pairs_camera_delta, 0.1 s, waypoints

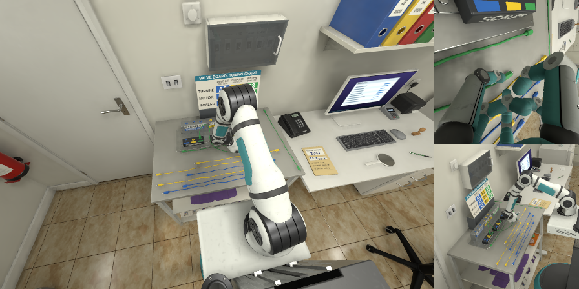R 178 26 1039, 68 27 68, 46 56 -69, 27, tips 0 -17 146, 26 -8 108, 16 21 108, -12 17 146, 20 7 93. Base. Camera 1732, 0 -59 -81

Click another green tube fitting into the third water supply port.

position x=+14 y=+5 z=+11 rotation rx=-0.1 ry=-0.6 rz=-0.9 grip=+1 thumb thumb_x=+0 thumb_y=+0 thumb_z=+0 index index_x=+0 index_y=+0 index_z=+0 middle middle_x=+0 middle_y=+0 middle_z=+1 ring ring_x=+0 ring_y=+1 ring_z=+0 little little_x=+0 little_y=+0 little_z=+1 | base forward=+0 left=+0 turn_left=+0.0
